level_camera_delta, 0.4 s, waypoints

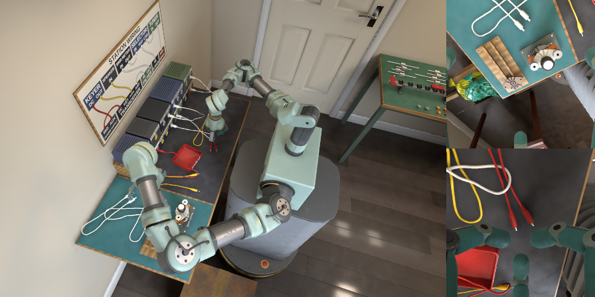R 13 1092 815, 0 100 -1, 70 -1 -72, 24, tips 0 -20 132, 17 10 132, -17 10 132. L -198 880 394, 0 100 0, 29 0 96, 142, tips 0 82 147, 71 -41 147, -71 -41 147. Base. Camera 1190, 4 83 56, 100 -5 0

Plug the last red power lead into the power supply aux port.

R501543499500500500499t500500500i500500500m500500500 L500500500 B500500500
